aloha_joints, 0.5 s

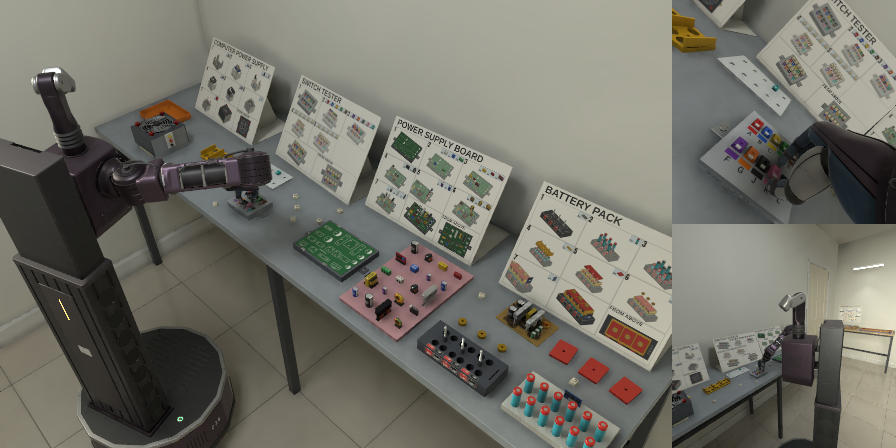R joints 100 63 -130 134 32 -73 109, 416 -237 36, 0 0 -100, 93 -36 0, 11, tips 13 22 104, 13 54 105, 6 37 61, -8 34 53, -18 34 48. Torso joints 594. Base. Camera -810 -1262 1210, 67 39 -64, 46 -89 -6
[1.747, 1.099, -2.276, 2.340, 0.551, -1.273, 1.911, 0.13, 0.013, 0.022, 0.104, 0.013, 0.054, 0.105, 0.006, 0.037, 0.061, -0.008, 0.034, 0.053, -0.018, 0.034, 0.048, 0.594, 0.000, 0.000, 0.000]

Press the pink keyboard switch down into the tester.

[1.818, 1.126, -2.246, 2.353, 0.736, -1.260, 1.814, 0.14, 0.013, 0.022, 0.104, 0.013, 0.056, 0.105, 0.006, 0.036, 0.062, -0.008, 0.034, 0.055, -0.018, 0.034, 0.049, 0.594, 0.000, 0.000, 0.000]
